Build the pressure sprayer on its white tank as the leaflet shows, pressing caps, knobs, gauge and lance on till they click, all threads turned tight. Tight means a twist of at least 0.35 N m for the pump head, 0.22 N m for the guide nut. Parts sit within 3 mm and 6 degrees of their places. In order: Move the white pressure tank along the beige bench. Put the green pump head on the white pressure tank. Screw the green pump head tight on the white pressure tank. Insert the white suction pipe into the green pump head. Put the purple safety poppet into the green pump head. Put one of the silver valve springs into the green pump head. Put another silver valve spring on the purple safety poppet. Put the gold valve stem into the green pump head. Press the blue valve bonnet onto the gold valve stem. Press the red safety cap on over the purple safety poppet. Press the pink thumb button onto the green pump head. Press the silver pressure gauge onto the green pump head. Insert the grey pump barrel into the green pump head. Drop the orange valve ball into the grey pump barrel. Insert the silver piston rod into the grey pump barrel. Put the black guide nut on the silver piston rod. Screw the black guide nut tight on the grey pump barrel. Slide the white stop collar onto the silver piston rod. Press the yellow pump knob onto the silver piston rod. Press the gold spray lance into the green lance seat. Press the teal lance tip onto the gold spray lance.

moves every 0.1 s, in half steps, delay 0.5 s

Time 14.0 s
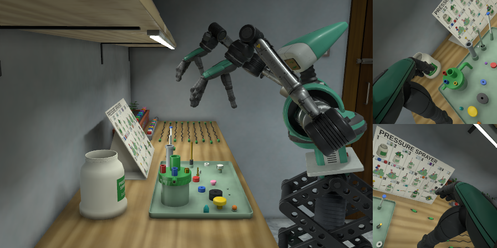C512 R506524609500600501405500530096t515488623i521606624m504606625r487607622l472604602e583510661 L521535501501600500595499470096t515512623i521394624m504394625r487393622l472396602e590546455

hold
R503492499 L502494501
R504478500e508480497 L503480499e493492501
R505462498501500503500e513462495 L504464500501500503500e493478501
R505446498e516448492 L504448500e496462500
R505442498e516444487 L507442499e496452500
R502446501e514446486 L503444499e497448501
R499454502e513450490 L499454502e503450499
R497458501e512452492 L497458503e505450498
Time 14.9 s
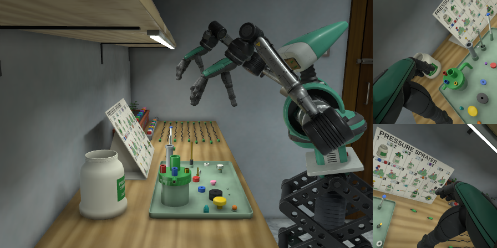C512 R506520609499600501405499531096t515488623i521606624m504606625r487607622l472604602e584506660 L521531501500600501595500470096t515512623i521394624m504394625r487393622l472396602e589544455

R497456501e513450490 L497454501e507448499
R500456500e513452490 L500456500e507450499
R500462500e510458491 L500460500e505456498
R499466502e507462492 L499464502e504460500
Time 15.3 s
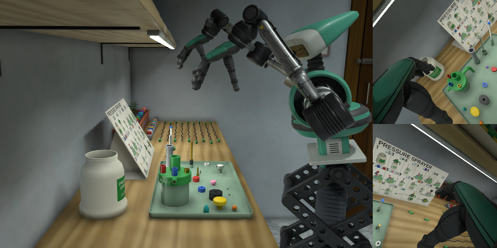C512 R507509609499600501405499530096t515488623i521606624m504606625r487607622l472604602e587495657 L522520501500600501595500470096t515512623i521394624m504394625r487393622l472396602e589534455

R497466501e507462492 L497464501e503460499
R497466501498500499500e507460492 L497464501e503460499
R497472501e507464494 L497470501501502498500e504464500
R497486501e503474499 L499484502e503478499
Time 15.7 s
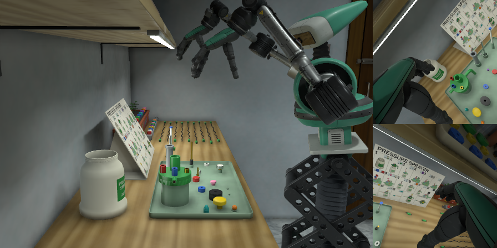C512 R507501609499600501405499530096t515488623i521606624m504606625r487607622l472604602e589488655 L522513501500600500595500470096t515512623i521394624m504394625r487393622l472396602e589526455

R497498501 L499496502
L497500501
R499502502501500498500
hold
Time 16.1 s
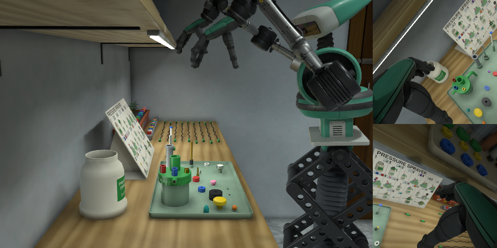C512 R507493609499600501405499530096t515488623i521606624m504606625r487607622l472604602e591478654 L521505501500600500595500470096t515512623i521394624m504394625r487393622l472396602e590516455

hold
hold
Rt500496499i500505498m500502499r500501500
Rt499488494i500514493m500509495r500506497l500502498
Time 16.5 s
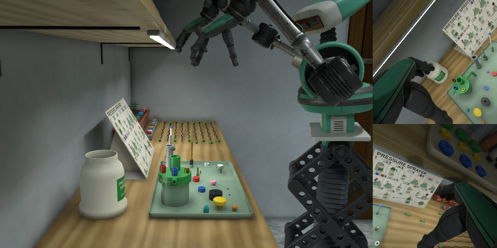C512 R506494609500600501405500530096t515488623i521606624m504606625r487607622l472604602e591477654 L521505501501600501595499469096t515512623i521394624m504394625r487393622l472396602e590515455

Rt499482489i500520487m500517489r500514492l499508495
Rt501481486i500519486m500515489r500516489l498516487
Rt502487489i500514487m500515488r500516488l498518483
Rt500494494i500505494r500511490
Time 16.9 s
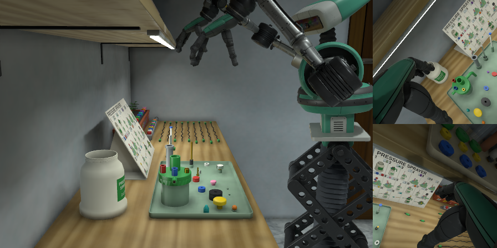C512 R506493609500600501405500530096t515488623i521606624m504606625r487607622l472604602e591477653 L521504501501600501595499469096t515512623i521394624m504394625r487393622l472396602e590515455

Rl499506493
Ri500500499l499504495
Rm501505497
Lr500503501
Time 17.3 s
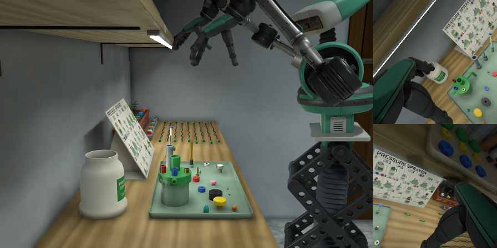C512 R506493609500600501405500530096t515466609i521629609m504625612r487624610l470618591e591477653 L521504501501600501595499469096t515512623i521394624m504394625r487393622l472396602e590515455

Rm501506496 Li501500500m501500500r500525500l501510505
Ri500501500l499502497 Li502500500m502500500r501555484l504540505
Rm501506496 Li502500500r502558458l507562483
Rm501507496 Lr502536448l506550456
Rm501507495 Lr501511463l503522457
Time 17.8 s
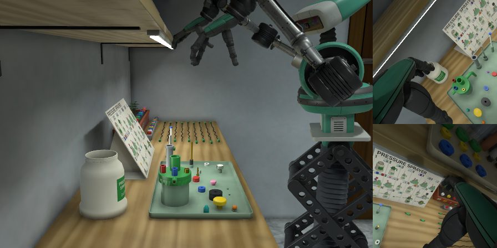C512 R507493609501600501405500531096t515464607i521629607m504628610r487631604l470623586e591477653 L521504501501600501595499469096t515512623i521394624m504394625r487393622l472396602e590515455

Rm501507495 Ll500501478
Rm501507495 Lr500499496l500500494
Rm501508495 Ll501500498
R496496500 Ll501500498
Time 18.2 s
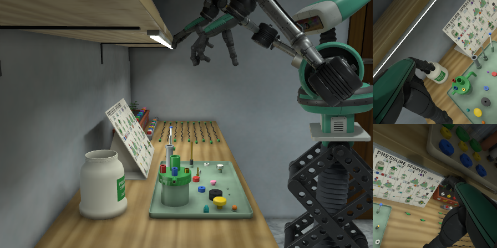C512 R507494609501600501405500531096t515464607i521630607m504628610r487631604l470623586e591477653 L521504501501600501595499469096t515512623i523395624m506394625r489456592l478452597e590515455

R492496499500498506500 Ll501500498
R487496495498496510500m501508494
R480494490495496513500m502509494e505492504 Ll500500499
R474494485494494515500m503510493e507490503
R468492478492490519500i502502498m504512492e507492505 Ll500499499
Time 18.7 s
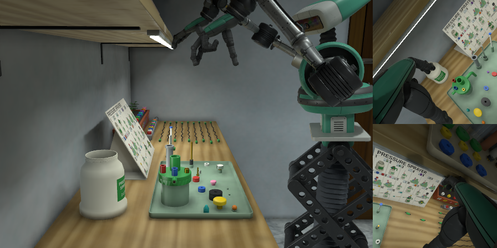C512 R507494609501600501405501531096t515464607i521630607m504629609r487631604l470623586e591477653 L521504501501600501595500469096t515512623i523394624m506394625r490459566l479462562e590515455

R462492471491486522500i503505496m505515490e508492507
R457490463490482524500i505507495m509518489e508492507
R452490454488478525500i506511492m512521487e508492507
R449490440483472525500i510515491m515523486r503500500e508494507 Lr500501500
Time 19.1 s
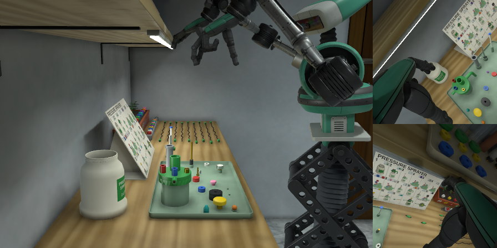C512 R505494608496600498405496531096t515464607i519627609m501625611r487631604l470623586e592476655 L522504502500600500595500469096t515512623i523394624m506394625r490459566l479462561e590515455

R481508488501500498500t501501501i513517490m519524486r503498502l500501499e500500500 B500500500
Ri516519489m522526485
R476502501t500501501i512516489m519522485r505498502
Ri510513490m515519486
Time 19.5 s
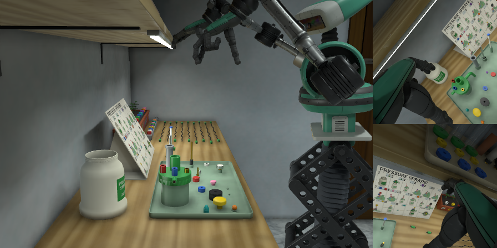C512 R503494606483598489406487531096t515464607i513619613m493620613r483630604l470623586e595475658 L523503503500600500595500469096t515512623i523394624m506394625r490459566l479461560e590515455

Rm516518486r502500500
R475496498i511512490m516517486
R491498496m515517486
R513502499i507511490
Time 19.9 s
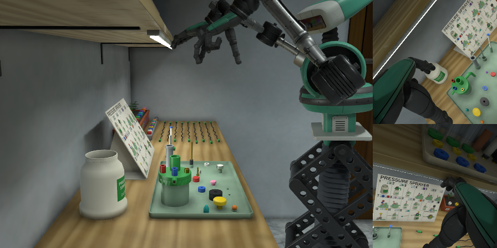C512 R503496604479597486409486539096t515465608i519625610m501627610r485629606l470624585e595475659 L522504501500600501595500469096t515512623i523394624m506394625r490460566l479461560e590515455

R540506501507482494500i505509492
R565510505509480493500i502505496m510508492
R582520512512478492500i497498503m505502497
R583528519513478488500i493491507m493490508
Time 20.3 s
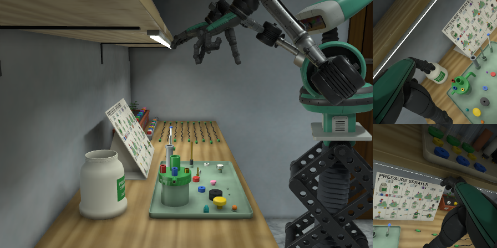C512 R504496605479597486408486537096t515465608i523627609m504629610r488629606l470624585e595475660 L523503503500600500595500469096t515512623i523394624m506394625r490460566l479461560e590515455

R578534521514476486500i494491507m490487510
R572536521515478485500i495494504m491488509
R572536521513478484500m493493505
R570532518512480486500
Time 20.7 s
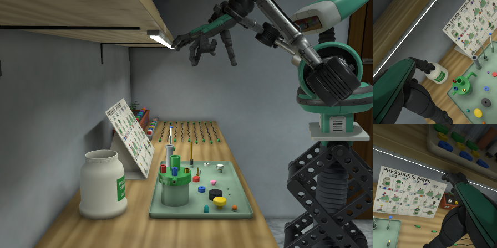C512 R510499605483598488406488531096t515465608i529638600m517644598r488629606l470624585e599475667 L520505502501600501595499469096t515512623i523394624m506394625r490460566l479461560e590515455

R559526513509484489500
R544518509507488492500
R522510505
R506504502502498496500
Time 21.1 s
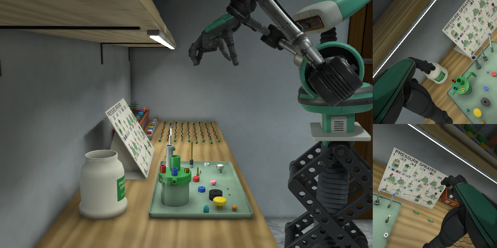C512 R529506610494600497401494514096t515465608i522629608m507631608r488629606l470624585e608478678 L521504502501600501595499469096t515512623i523394624m506394625r490460566l479461560e590515455

hold
hold
hold
R503500499
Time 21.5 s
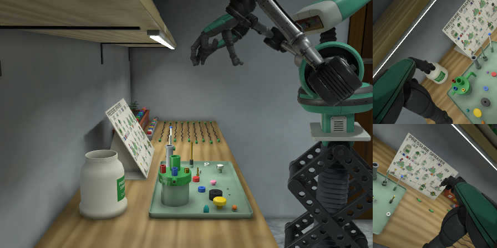C512 R540511613500600502400500503096t515465608i521628608m504629610r488629606l470624585e612479682 L521504502501600501595499469096t515512623i523394624m506394625r490460566l479461560e590515455

R503504493494500498500e504496502
R506510479486500497500e504498502
R510516465475500492500e501504503
R517522449464502487500e498512506
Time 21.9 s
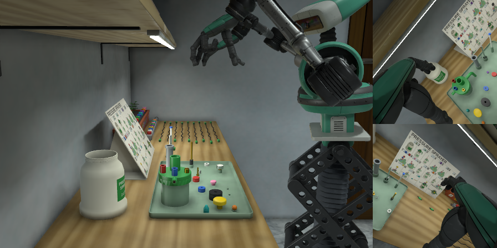C512 R540511613502600502400502503096t515465608i521628608m504629610r488629606l470624585e612479682 L521504502501600501595499469096t515512623i523394624m506394625r490460566l479461560e590515455

R520522435452504480500e495516507
R527520423442508474500e495518507
R534514412433512468500e494524508
R537504405423518460500e494528510
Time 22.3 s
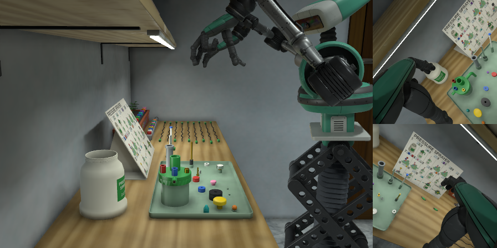C512 R541513609504600494400505503096t515465608i521628608m504629610r488629606l470624585e612479682 L521505502501600501595499469096t515512623i523394624m506394625r490460566l479461560e590515455

R537488405415524450500e495530511
R531472409408532439500e497534514
R520456420404538428500e497536514
R502440436400544418500e495538511
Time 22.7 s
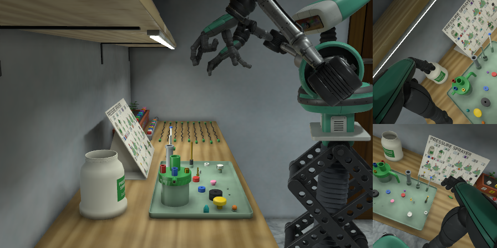C512 R547517593519588457403522502096t515465608i521628608m504629610r488629606l470624585e611483684 L521504502501600501595499469096t515512623i523394624m506394625r490460566l479461560e590515455

R480436459399552409500e499538513
R456442486399556398500e501542513
R434438508396558390500
R421434524392556383500
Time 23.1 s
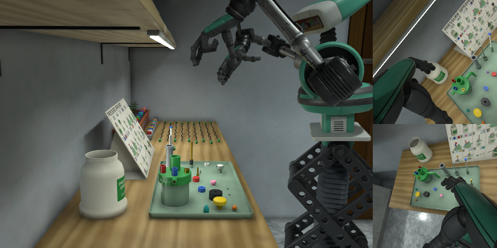C512 R554513574531545416416554498096t515465608i521628608m504629610r488629606l470624585e610487685 L521504502501600501595499469096t515512623i523394624m506394625r490460566l479461560e590515455

R412438540390554377500
R411464554391550375500
R415504565392548374500
R426542569396546373500
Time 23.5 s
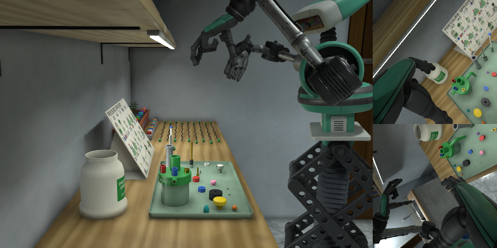C512 R545495567490458410466587464096t515465608i521628608m504629610r488629606l470624585e610497688 L521504502501600501595499469096t515512623i523394624m506394625r490460566l479461560e590515455

R447576567402546376500
R472600558409546379500
R497614544416548383500
R521616532426546390500
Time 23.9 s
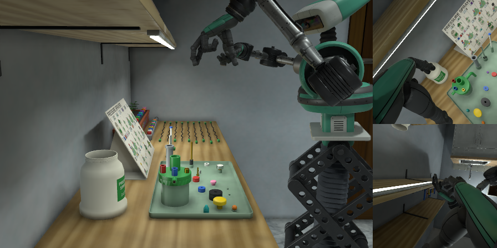C512 R525487578420451466507548412096t515465608i521628608m504629610r488629606l470624585e607503687 L521504502501600501595499469096t515512623i523394624m506394625r490460566l479461560e590515455

R542612524437546396500e492538493
R559604515447544403500e492536493
R568592508457540411500
R571576505467536422500
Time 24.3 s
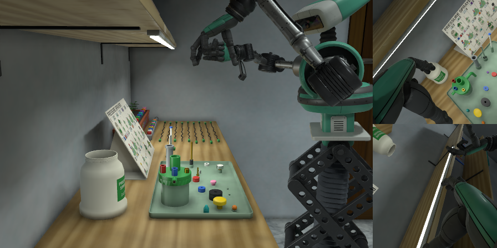C512 R517505591401515504494489401096t515465608i521628608m504629610r488629606l470624585e606509687 L521504502501600501595499469096t515512623i523394624m506394625r490460566l479461560e590515455

R572558504476532432500
R568546502481528440500e498520495
R558534502487522452500e498520495
R545524501492516462500e496514494
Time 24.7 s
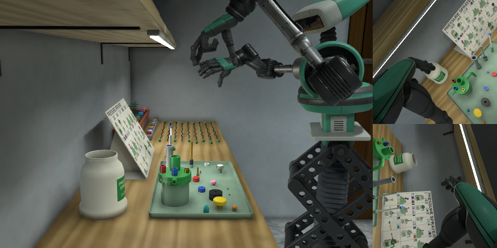C512 R529532596446584509443471423096t515465608i521628608m504629610r488629606l470624585e604518685 L521504502501600501595499469096t515512623i523394624m506394625r490460566l479461560e590515455

R532514502495512474500e497508497
R519508501497506486500
R508502501500502494500
R502500501501500498500
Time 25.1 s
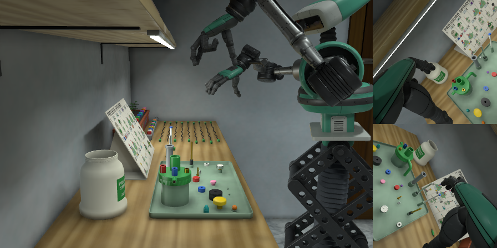C512 R544543596487599502421491440096t515465608i521628608m504629610r488629606l470624585e604522685 L521504502501600501595499469096t515512623i523394624m506394625r490460566l479461560e590515455

hold
hold
B500502502
B502508507
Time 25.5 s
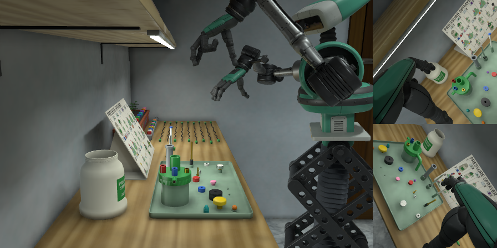C512 R549545596500600500417500444096t515465608i521628608m504629610r488629606l470624585e604523685 L521504502501600501595499469096t515512623i523394624m506394625r490460566l479461560e590515455

B504518514
B506529522
B507538529
B509546536
B510553541
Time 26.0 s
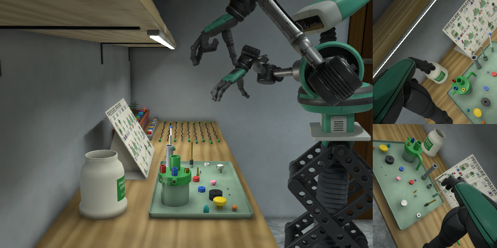C512 R549545596500600500417500444096t515465608i521628608m504629610r488629606l470624585e603523684 L521504501501600500595499469096t515512623i523394624m506394625r490460566l479461560e590515455

B510559546
B511563549
B511565552
B512567553
